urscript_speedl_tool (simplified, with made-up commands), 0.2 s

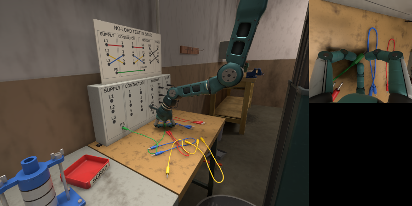R 51 374 826, 5 85 52, 89 -27 36, 24, tips 0 -20 136, 18 10 136, -17 10 136. Base. Camera 381, -1 27 96, 100 4 0

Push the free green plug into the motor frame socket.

speedl(in_tool([-0.006, -0.007, 0.017, 0.00, 0.00, 0.00]), a=5)
rq_move(229)
set_thumb([0.000, 0.015, 0.000])
set_index([-0.010, -0.005, 0.000])
set_middle([0.010, -0.005, 0.000])
set_base([0.000, 0.000, 0.00])
